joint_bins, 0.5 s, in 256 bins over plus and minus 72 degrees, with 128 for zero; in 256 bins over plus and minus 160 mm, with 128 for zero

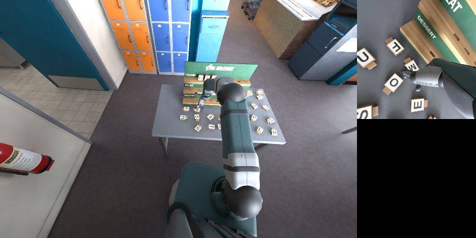R joints -16 64 67 50 -3, 615 170 55, -57 -19 -80, 76 26 -60, 0, tips 65 54 106, 21 42 63, 5 42 112. Torso joints 710. Base. Head 16 58. Camera 7 192 828, 51 15 -84, 28 -96 0

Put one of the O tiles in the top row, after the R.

126 123 139 121 130 0 127 128 127 128 128 128 128 128 128 128 128 128 128 128 128
